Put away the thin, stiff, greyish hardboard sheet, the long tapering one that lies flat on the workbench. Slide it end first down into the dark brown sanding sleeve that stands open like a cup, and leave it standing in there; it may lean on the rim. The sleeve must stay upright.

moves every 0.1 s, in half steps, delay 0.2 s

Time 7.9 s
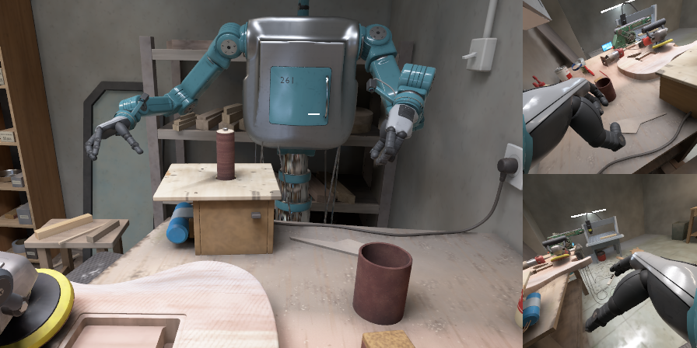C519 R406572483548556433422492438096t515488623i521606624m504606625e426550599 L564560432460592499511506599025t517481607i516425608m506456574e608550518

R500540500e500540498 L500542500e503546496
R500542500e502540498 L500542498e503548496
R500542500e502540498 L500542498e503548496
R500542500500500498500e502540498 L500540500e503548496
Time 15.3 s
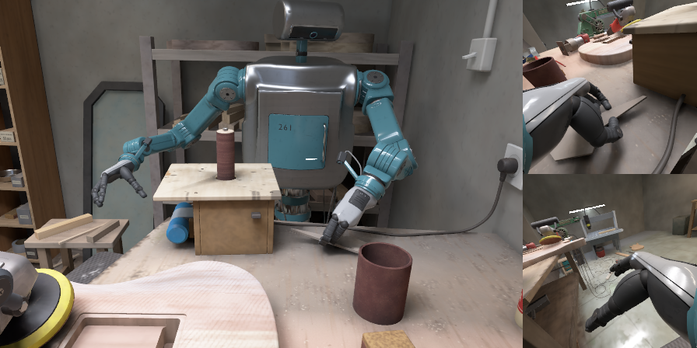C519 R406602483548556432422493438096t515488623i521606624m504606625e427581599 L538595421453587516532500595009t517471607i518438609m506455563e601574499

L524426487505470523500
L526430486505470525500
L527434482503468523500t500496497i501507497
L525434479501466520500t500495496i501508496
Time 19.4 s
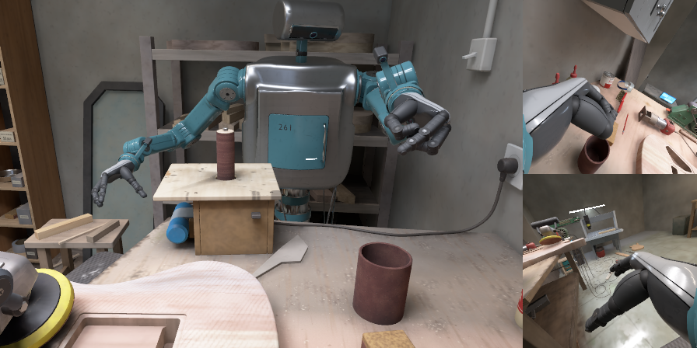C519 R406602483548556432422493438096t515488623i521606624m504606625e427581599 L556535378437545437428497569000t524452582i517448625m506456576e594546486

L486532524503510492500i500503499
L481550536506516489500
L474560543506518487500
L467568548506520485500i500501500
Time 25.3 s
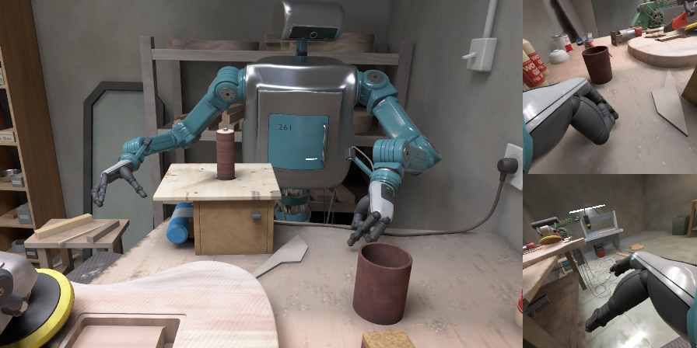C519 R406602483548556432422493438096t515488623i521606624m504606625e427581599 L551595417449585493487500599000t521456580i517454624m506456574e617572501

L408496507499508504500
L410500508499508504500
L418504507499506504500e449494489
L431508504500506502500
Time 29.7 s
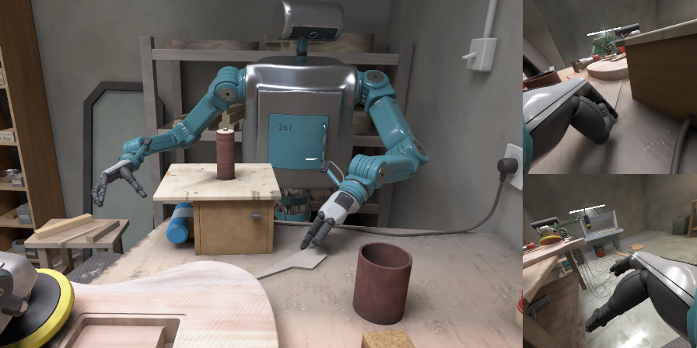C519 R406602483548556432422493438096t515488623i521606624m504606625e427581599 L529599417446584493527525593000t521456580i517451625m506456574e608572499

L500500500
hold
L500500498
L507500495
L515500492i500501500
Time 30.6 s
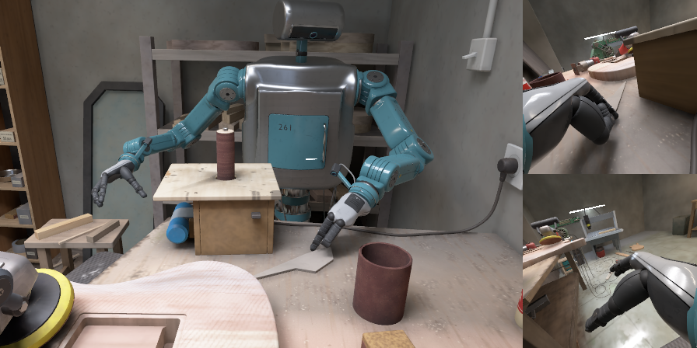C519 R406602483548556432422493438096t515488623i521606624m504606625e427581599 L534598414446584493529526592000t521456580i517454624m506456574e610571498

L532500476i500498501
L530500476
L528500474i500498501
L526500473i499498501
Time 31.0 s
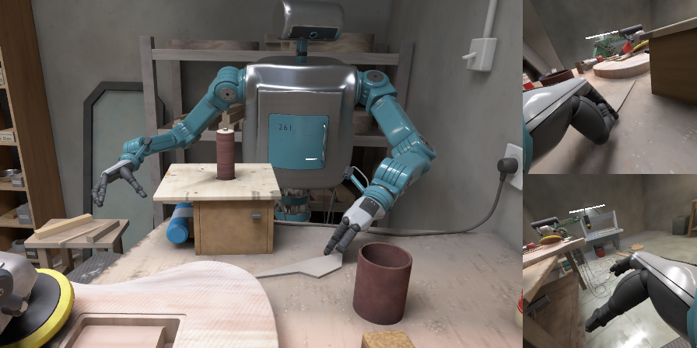C519 R406602483548556432422493438096t515488623i521606624m504606625e427581599 L541599409446584494529526592000t521456580i518454624m506456574e611568497

L524500475
L519500476
L517500478
L512500484
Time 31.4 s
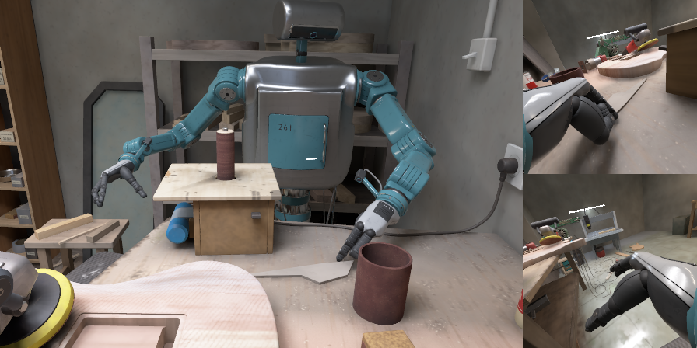C519 R406602483548556432422493438096t515488623i521606624m504606625e427581599 L546599404446584494529526592000t521456580i517453624m506456574e609566495

L507500491
hold
hold
L500498500
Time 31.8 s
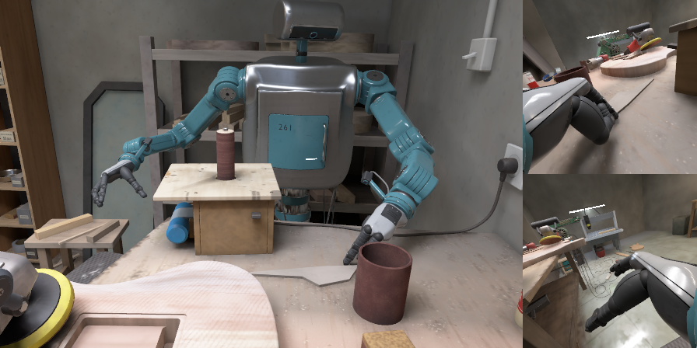C519 R406602483548556432422493438096t515488623i521606624m504606625e427581599 L548599402446584494529526592000t521456580i517453624m506456574e607564494

L497488506506494501500
L494474511512490502500i500499500
L488470510516486502500
L481472507520484503500
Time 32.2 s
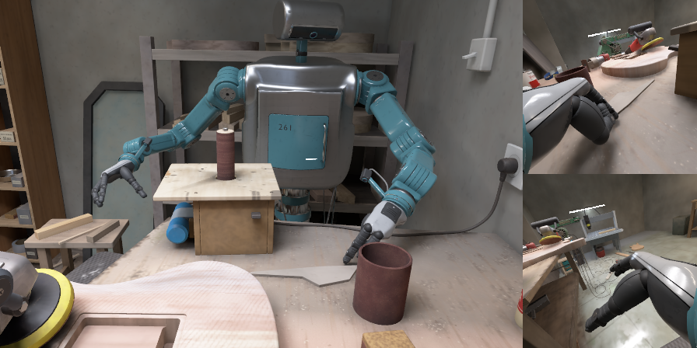C519 R406602483548556432422493438096t515488623i521606624m504606625e427581599 L547596403445584495525522594000t521456580i517453624m506456574e609564494

L475474503520482501500
L471478502520482501500i500498501
L469480502520484501500
L473484502518486503500
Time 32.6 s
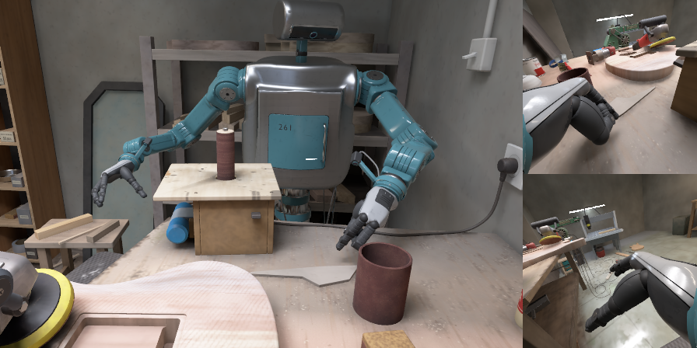C519 R406602483548556432422493438096t515488623i521606624m504606625e427581599 L542591404445583500513509599000t521456580i518454624m506456574e607560492

L486490502510492501500
L496498501
hold
hold
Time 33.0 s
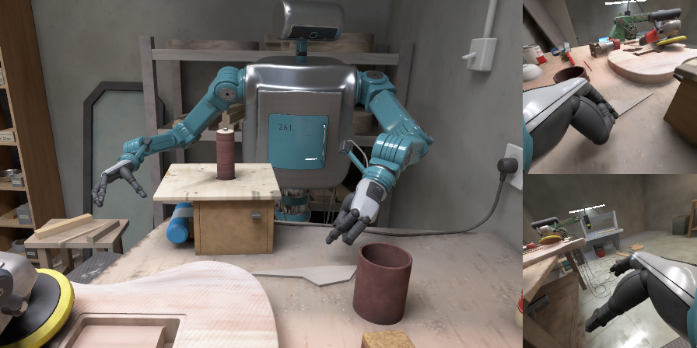C519 R406602483548556432422493438096t515488623i521606624m504606625e427581599 L539588405444583503506500600000t521456580i518453624m506456574e604558490

Li499499500
Lt500500507i498491502
Lt498508529i497474504
Lt494532543i496455503
Lt495551534i498454499
Lt497545515i499463495
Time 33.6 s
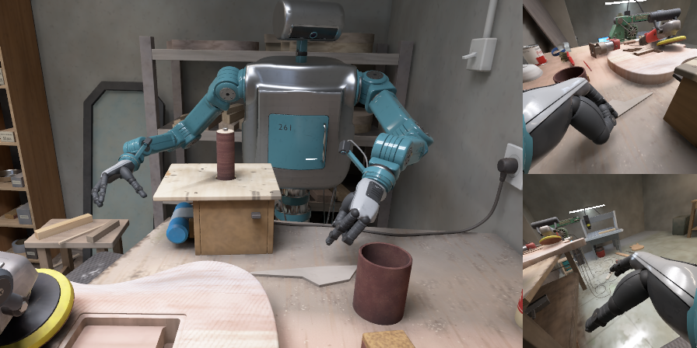C519 R406602483548556432422493438096t515488623i521606624m504606625e427581599 L539588405444583503507501600000t520458599i516440628m506456574e604558490

Lt499528500i501479495
Lt500512498
Li501496499
hold
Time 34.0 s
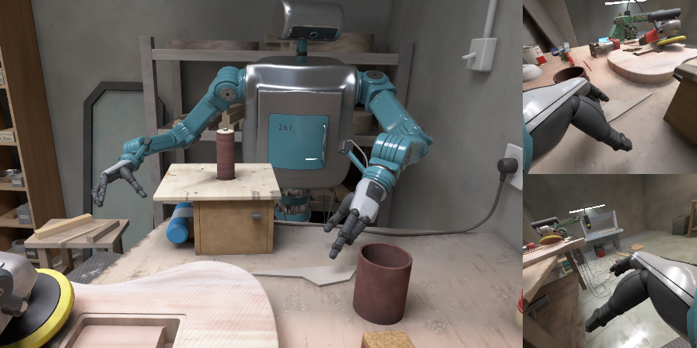C519 R406602483548556432422493438096t515488623i521606624m504606625e427581599 L539588405444583503507501600066t515508624i514398625m506456575e604558490

hold
L484484496t500498501i500504501
L471468492t500492501i500510501
L462458486498498500500t500489501i500511501
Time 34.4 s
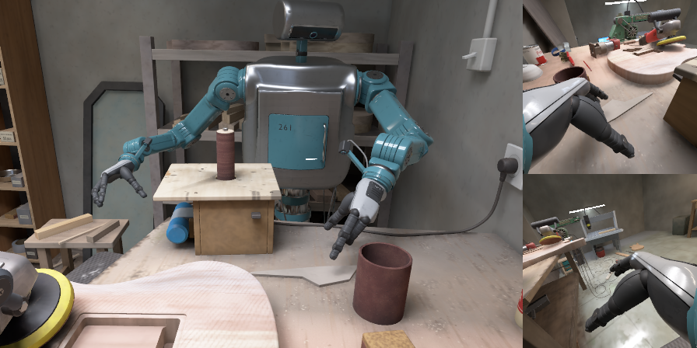C519 R406602483548556432422493438096t515488623i521606624m504606625e427581599 L539588405444583503506501600071t515512623i515395624m506456575e603557490

L462458483498496500500t500487501i500513496
L466460483498494500500i500513489
L474466484498494500500i501513483
L485480490t500499497i501510486
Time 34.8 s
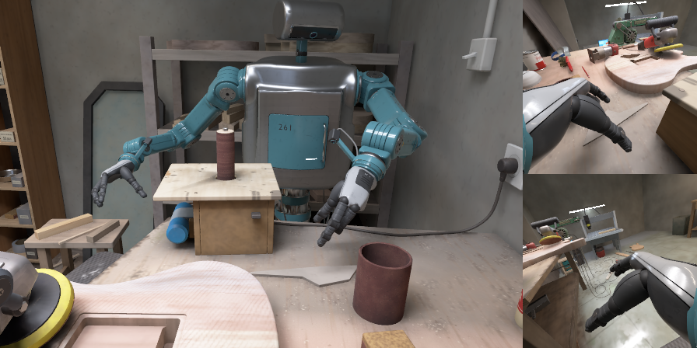C519 R406602483548556432422493438096t515488623i521606624m504606625e427581599 L531579402444583502505501600050t515499626i515412623m506456575e595551487

Lt500495493i500503493
Lt500490486i500503499
Lt500489484i500502500
Lt501491489i500501500
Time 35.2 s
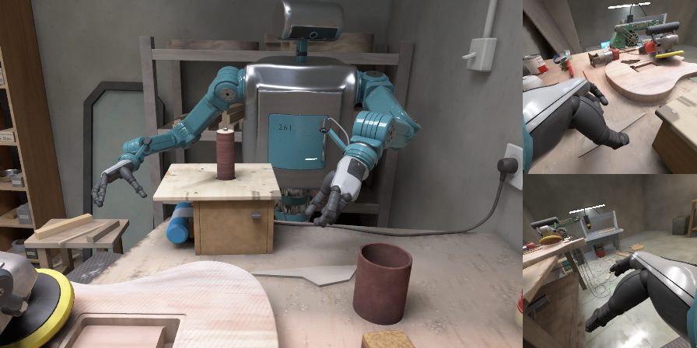C519 R406602483548556432422493438096t515488623i521606624m504606625e427581599 L528576400444583500503502600038t516493621i516423608m506456575e592549487

R500504500 L500506500t500500502i501504499m500500499
R500518500e505518497 L500520500t500500498i500501500m501500500e494530497
R500536498e509536495 L498540498502500498500t499501499e490560497
R500550498502500500500e509548495 L498556498t500496496i500502499m500500499e489580494
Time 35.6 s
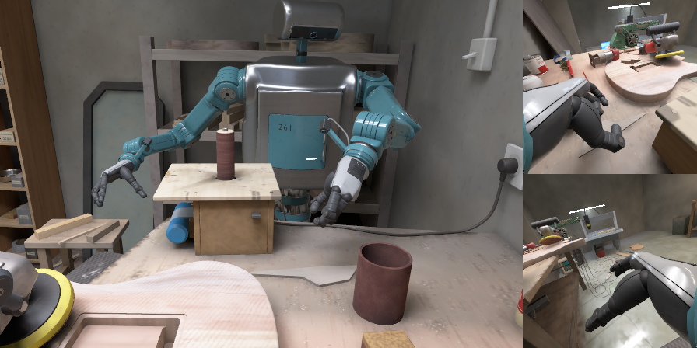C519 R406602483548556432422493438096t515488623i521606624m504606625e428582599 L528577400444583500503502600028t516484611i517427607m506456574e592551487

R500552498e509548495 L498554498t500499498i500499500m499500500e490584497
R500546502e508546497 L502544500t500501500i500500499e492582497
R500536502e508542499 L502532502t501500499i500498501e493576495
R500520500498500500500e506530499 Lt501498499e490554497
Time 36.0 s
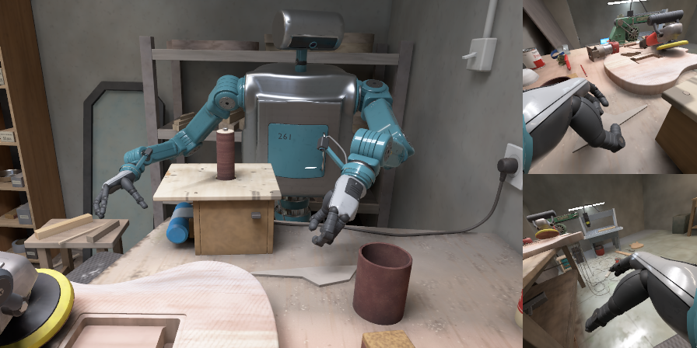C519 R406613483548556433422493438096t515488623i521606624m504606625e430592597 L528588400444583501503501600026t516482607i517427607m506456574e590568486

R500504500e504514499 L500500502498500500500
L500494502
hold
hold
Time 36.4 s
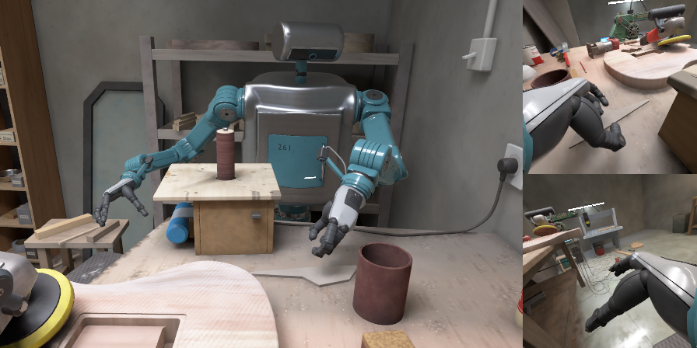C519 R406616483548555432422493438096t515488623i521606624m504606625e431596597 L528590400444583500503502600025t517481606i517426608m506456574e589575485

L496506497502498502500
L486510488499494504500
R500500500 L471518478499490506500
L459526474501486508500
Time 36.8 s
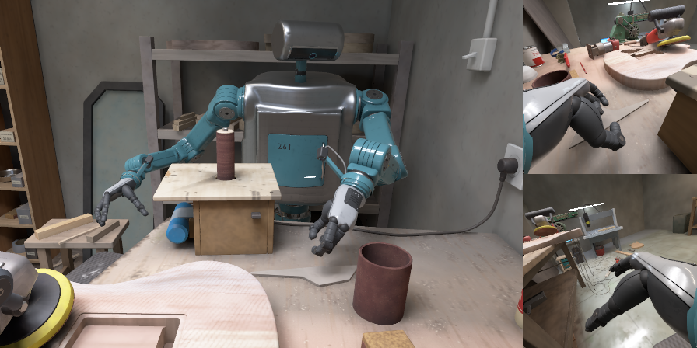C519 R406616483548556432422493438096t515488623i521606624m504606625e431596597 L528591399444583499501502600024t517481606i517426608m506456574e587575485

L455528475503484510500e468478496
L464530481503486508500e480478495
L480530487501488506500e488488498
L491520495e494498501
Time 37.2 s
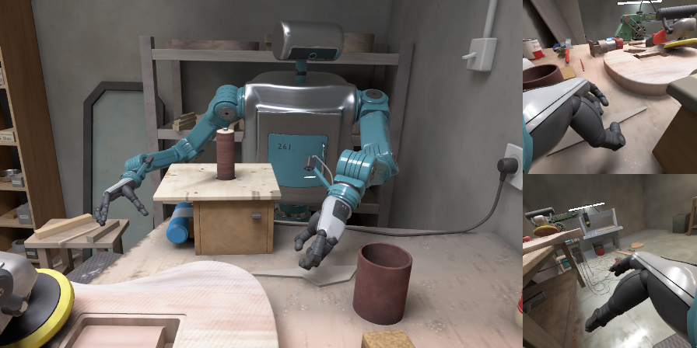C519 R406616483548556432422493438096t515488623i521606624m504606625e431597597 L519596394439579495492500600025t517481606i517426608m506456574e581570484

L496508499500498502500e498500502
hold
L500500500
hold
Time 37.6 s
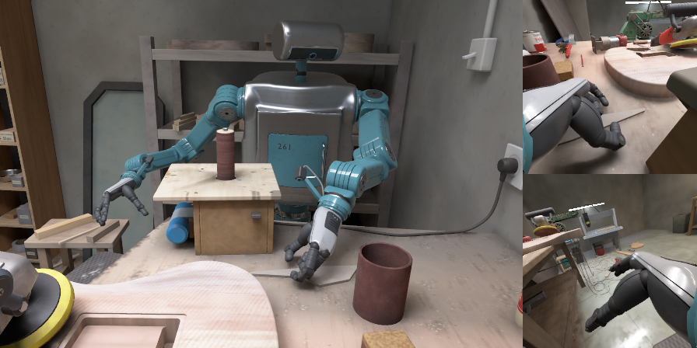C519 R406616483548556432422493438096t515488623i521606624m504606625e431596597 L517599393437578493488500599025t517481606i517426608m506456574e580570485

hold
L500502500
L502504500
L502508500e508502499
L500510500e508498499
L500510498e506496501
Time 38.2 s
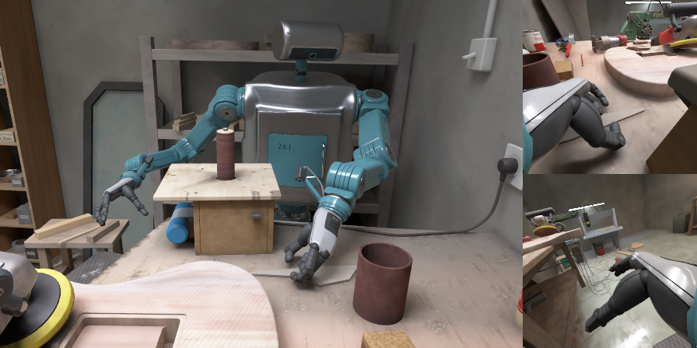C519 R406616483548556432422493438096t515488623i521606624m504606625e431596597 L517600393437578493488500599025t517481606i517426608m506456574e580570484

L500508498e504496501
L500510500e504500501
L500512500e504500503
L500512500e504500503
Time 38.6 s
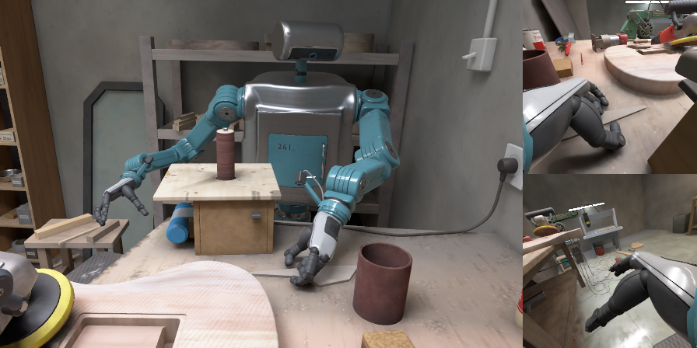C519 R406616483548556432422493438096t515488623i521606624m504606625e431597597 L517602393437578493488500599024t517481606i517426608m506456574e581570484

L500500500m501500501e500502500
Lm501500501e500504502
hold
hold
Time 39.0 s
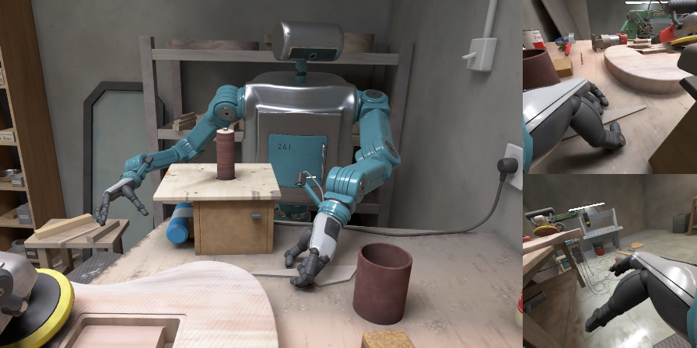C519 R406616483548556432422493438096t515488623i521606624m504606625e431597597 L517602393438578492488500599024t517481606i517426608m506456574e581570484

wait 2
Lt500496500i500505500
hold
Li500505500
Li501505500
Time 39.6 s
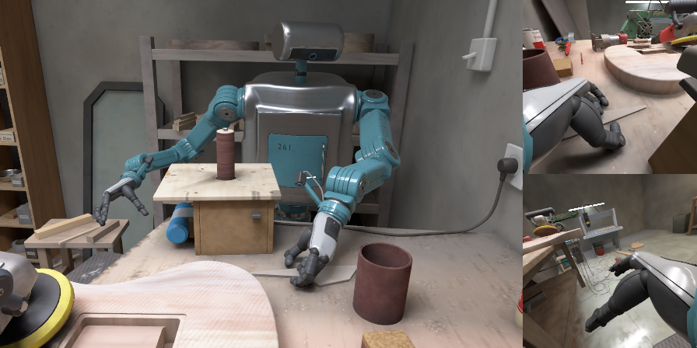C519 R406616483548556432422493438096t515488623i521606624m504606625e431597597 L517602393437578493488500599022t517479606i517428608m507456574e581570484

Lt501497500i501505500
Li501505500
Lt500497500i500505500
Lt500497500i500505500
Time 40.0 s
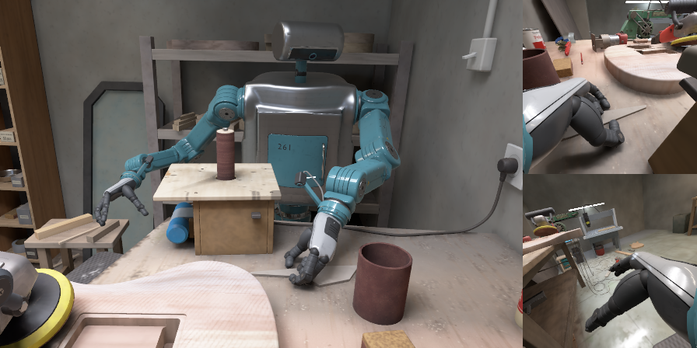C519 R406616483548556432422493438096t515488623i521606624m504606625e431597597 L517602393437578493488500599015t517475606i518434608m507456574e581570484

Lt500496500i500505500
Lt500496500i500501500
Lt500500499i500502498
L500502500t500496498i501506497m500500498
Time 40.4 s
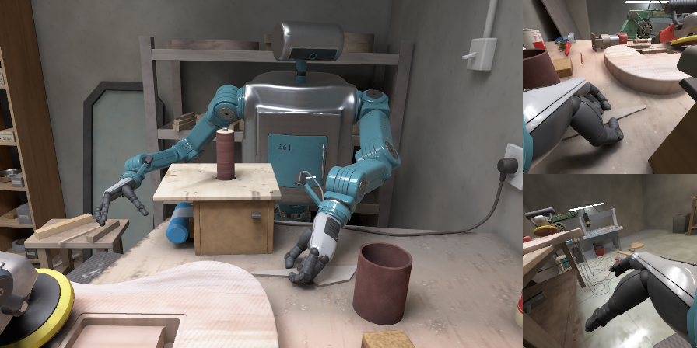C519 R406616483548556432422493438096t515488623i521606624m504606625e431597597 L517602393437578493488500599010t517472606i518438608m507456574e581570484

Lt501494497i502508496m500500497
L500502500i502508496m500500497
L500504500t500495497m500500497
Lt500496497i501507496m500500497
Lt500495497i501508496m500500497
Li501509496m500500497
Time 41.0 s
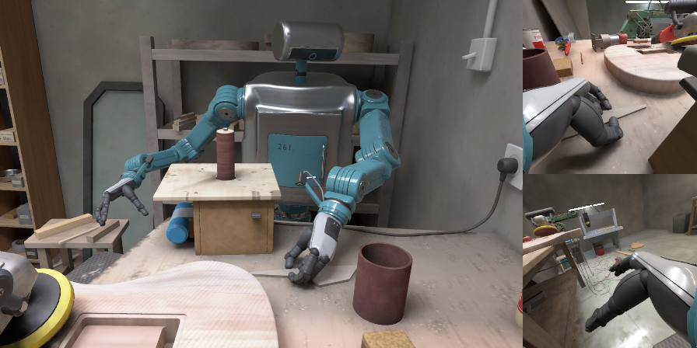C519 R406616483548556432422493438096t515488623i521606624m504606625e431597597 L517602393437578493488500599009t518471607i519438608m507456569e581570484

Lt500494497i501510495m500500497
Lm500500497
L500504500500498500500m500500497
Lm500500497
hold
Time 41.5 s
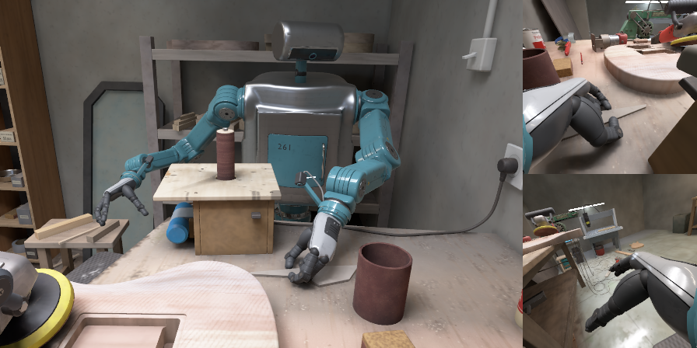C519 R406616483548556432422493438096t515488623i521606624m504606625e431597597 L517602393437578493488500599009t518471607i518438608m507456566e582570484

L500504500500500500500m500499498
L500494500
L502480500500496500500
L504462499498492502500t500495497i502509496
L508446501497490504500t499498498i501506497
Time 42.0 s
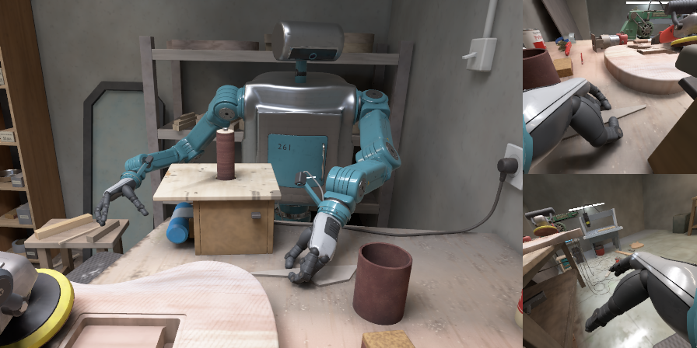C519 R406616483548556432422493438096t515488623i521606624m504606625e431597597 L517602393437578492487500599009t518471607i518438608m507455562e582570484

L514434502499488506500
L520424503499484508500t499497498i500507497
L524420503499478508500t500496497
L525418506497476510500t500495497i501508496
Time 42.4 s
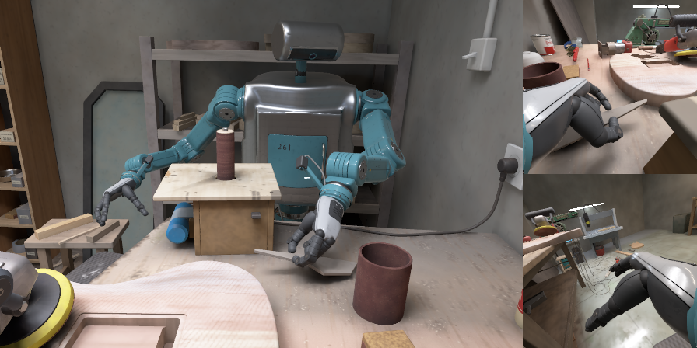C519 R406616483548556432422493438096t515488623i521606624m504606625e431597597 L519589393436575486479500598009t518471607i518438608m507455562e587569483

L522416505496476512500i502509495
L514414504496476514500t500494496i502510494e509480493
L503412505494476513500e499474492
L497416504492476515500i502510495e491476495
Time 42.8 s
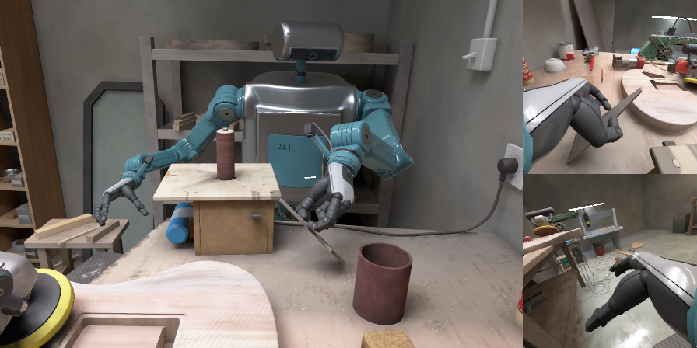C519 R406616483548556432422493438096t515488623i521606624m504606625e431597597 L524572394434570473463500593009t518471607i518438609m507455562e590567482

L493416503490478515500
L494418501490478515500
L499418496490478515500
L510422487492480515500
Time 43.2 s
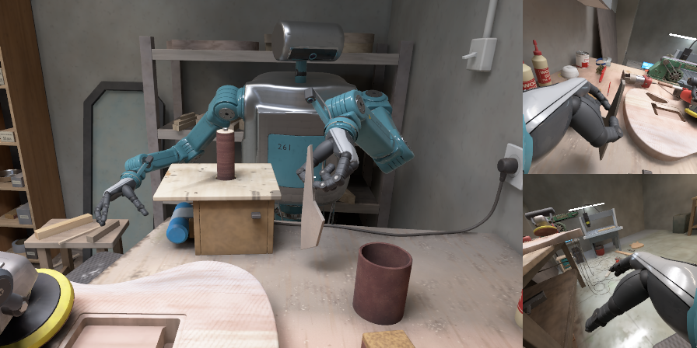C519 R406616483548556432422493438096t515488623i521606624m504606625e431597597 L524553394432560458447501585009t518470607i518438608m507455562e587562481

L528434474492482513500
L546452460493484509500
L559470452493488505500
L566484451494490499500
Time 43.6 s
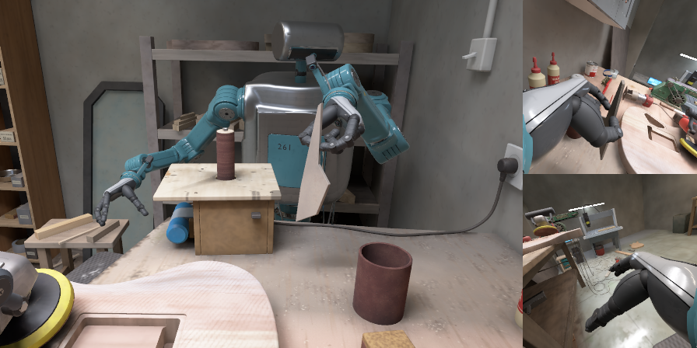C519 R406616483548556432422493438096t515488623i521606624m504606625e431597597 L528538389434551445436500577009t518470607i518438608m507455562e584555480

L565494453494492497500
L560500458495492495500e523484497
L551502465495494495500
L542502472497496495500
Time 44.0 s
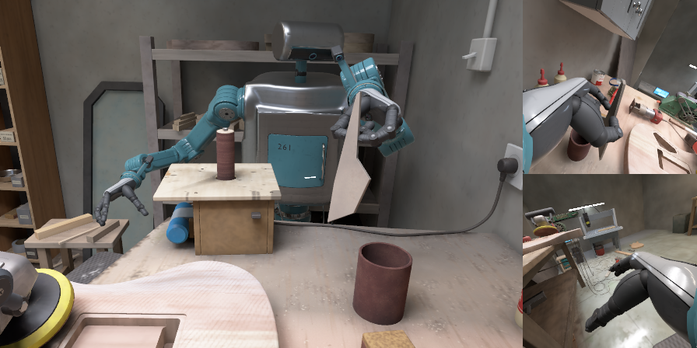C519 R406616483548556432422493438096t515488623i521606624m504606625e431597597 L541535379438548438431503572009t518470607i518438608m507455562e588551479

L529502480498496498500
L513500492498498500500
hold
L500500500
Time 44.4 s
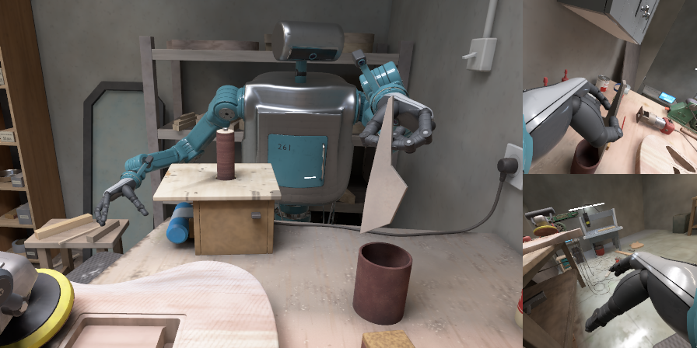C519 R406616483548556432422493438096t515488623i521606624m504606625e431597597 L549535374441549436429506570009t518470607i518438608m507455562e590549479

hold
hold
hold
L503506505496500497500
L509514509495498495500
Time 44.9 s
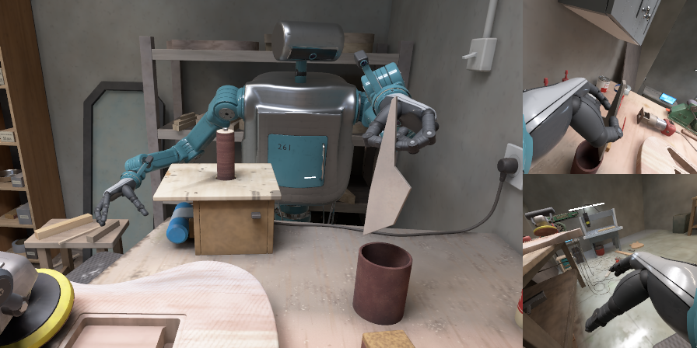C519 R406616483548556432422493438096t515488623i521606624m504606625e431597597 L549535373441548435429506570009t518470607i518438608m507455562e590549479

L512526512495498493500
L510534512495500493500
L505546507
L500554500
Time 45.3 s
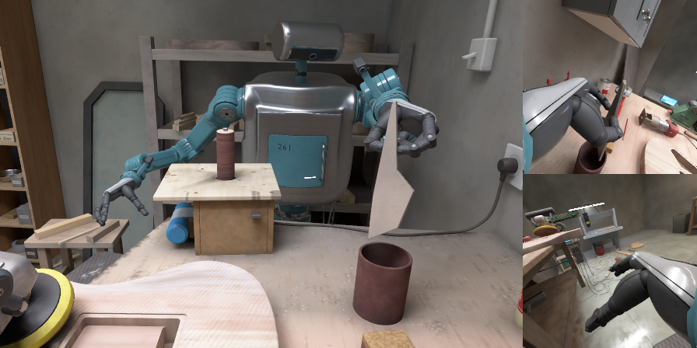C519 R406616483548556432422493438096t515488623i521606624m504606625e431597597 L551539375443548433428511569009t518470607i518438608m507455562e594556480

L498558498
L498556498
L498556498
L496554497e505524507
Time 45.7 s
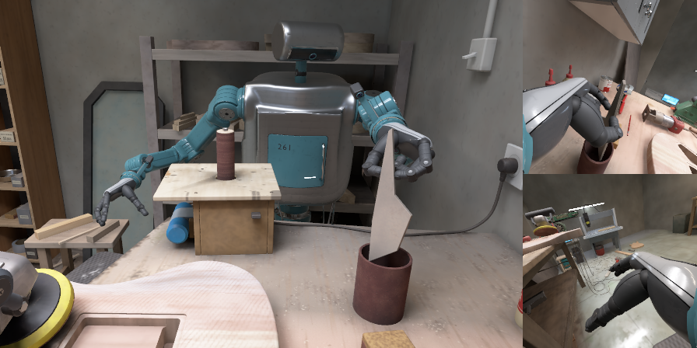C519 R406616483548556432422493438096t515488623i521606624m504606625e431597597 L551549375444548433429513569009t518470607i518438608m507455562e595562481

L496550497
L498542498
L498532500
L500520500
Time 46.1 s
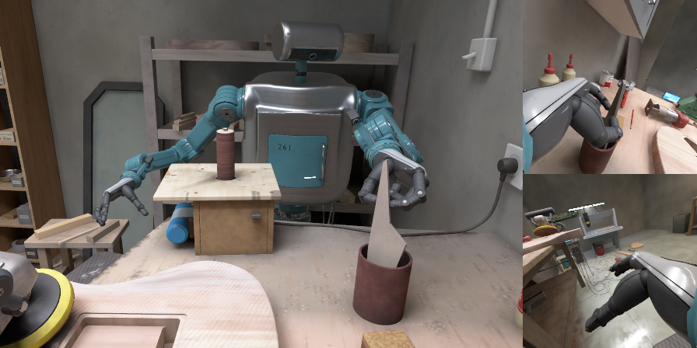C519 R406616483548556432422493438096t515488623i521606624m504606625e431597597 L551561375444548433429513569009t518470607i518438608m507455562e596569483

L500510500
hold
hold
L500500500
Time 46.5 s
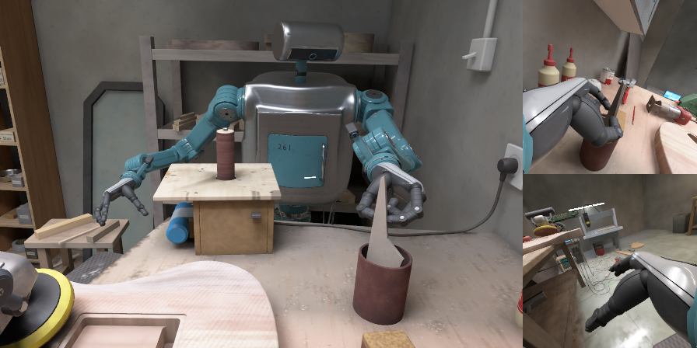C519 R406616483548556432422493438096t515488623i521606624m504606625e431597597 L551565375444548433429512569009t518470607i518438608m507455562e596570483

Lt499495498i501508496
Lt499498499i500503499
Lt500501500i500499500
Lt500502500i500498500
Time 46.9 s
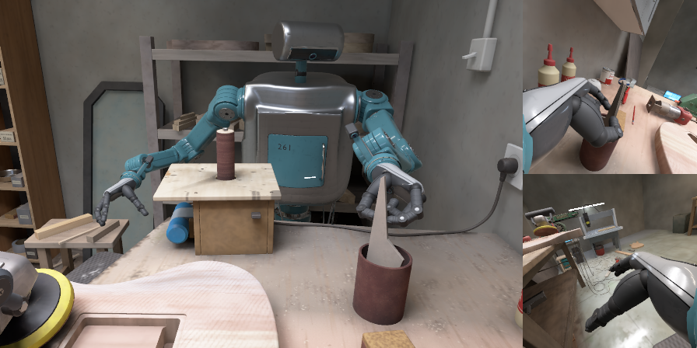C519 R406616483548556432422493438096t515488623i521606624m504606625e431597597 L551565375444548433429513569009t518470607i518438608m507455562e596570483

Lt500503501i500497500
Lt500503500i500497500
Lt500506501i500494500m500501502
Lt499509499i499490499m500501506
